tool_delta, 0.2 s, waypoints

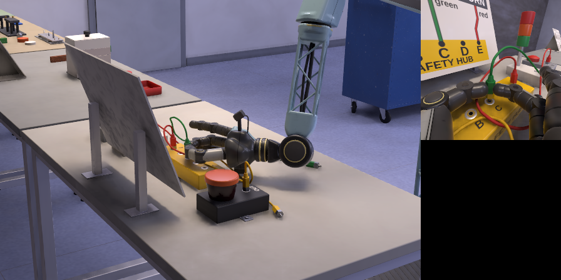R -56 577 1623, -97 4 22, 22 0 97, 6, tips 0 -17 158, 30 95 176, 0 13 160, -30 94 176. Camera 647, 0 33 95, 100 0 0

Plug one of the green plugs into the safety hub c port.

R494500500500500500494t500517489i500500500m500471480r500500499
